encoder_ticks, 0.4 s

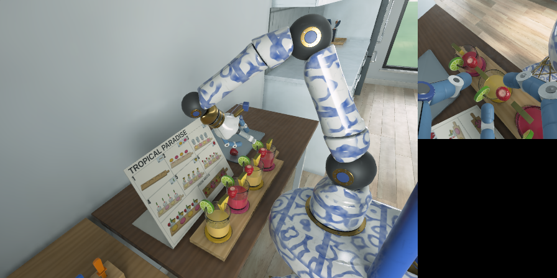R joints 10 22 30 110 -40 93 -67, 383 -59 260, -34 -66 -67, -32 75 -57, 46, tips 0 -31 147, 27 16 146, -26 15 147. Torso joints 591. Base. Camera 82 591 691, 49 -70 -52, -83 -56 -4
2161,2300,2385,3294,1596,3106,1287,46,0,-31,147,27,16,146,-26,15,147,591,0,0,2048

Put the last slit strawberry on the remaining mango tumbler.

2183,2307,2272,3236,1640,3084,1636,46,0,-31,147,26,15,146,-26,16,147,591,0,0,2048
